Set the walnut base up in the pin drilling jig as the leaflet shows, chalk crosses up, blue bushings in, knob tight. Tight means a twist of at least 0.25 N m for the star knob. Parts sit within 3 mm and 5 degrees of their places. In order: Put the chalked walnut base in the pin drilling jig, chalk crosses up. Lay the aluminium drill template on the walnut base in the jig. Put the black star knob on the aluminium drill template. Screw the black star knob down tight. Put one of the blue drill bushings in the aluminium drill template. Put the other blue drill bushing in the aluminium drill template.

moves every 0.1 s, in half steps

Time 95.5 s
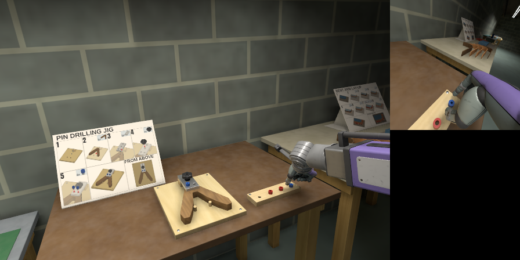C518 R587625450475591533580500561013t515525622i515570623m506536587r491532578l482533570e590576391

R507528505t500503500i500497500
R504522501t501506499i501492499m500499499r500499499l501500500
R501512498t500501500i500498500m500500499r500500499l500500501
R501504498
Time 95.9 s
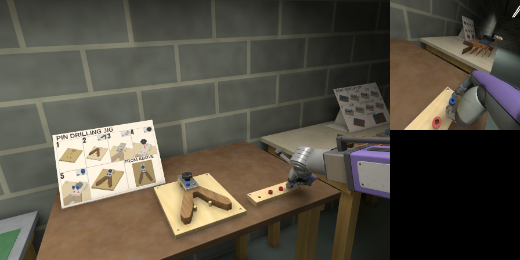C518 R587630450475591533580500561006t516529621i515564622m506536586r491531578l482532570e590580392

Rt500505499i501495499m500500499l501500500
Rt501511497i502488498m500498496r500499496l501499496
Rt501516495i503483496l502499496
Rt501513495i502486496m500498496r500499496l502499496
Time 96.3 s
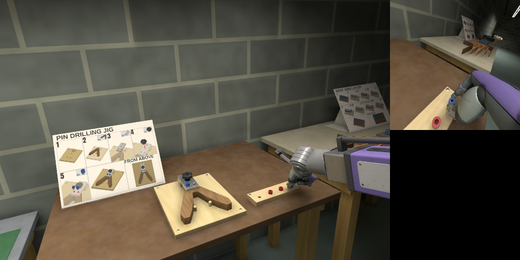C518 R587630450475591533580500561000t516534621i516560622m506535583r491531576l482532567e590580392

Rt501514496i502485496m501498496r500499496l502500496
Rm501499496r500499496l501499496
Ri502485495m500499496r500499496l501499496
Rt501515495m500499496r500499496l500499496
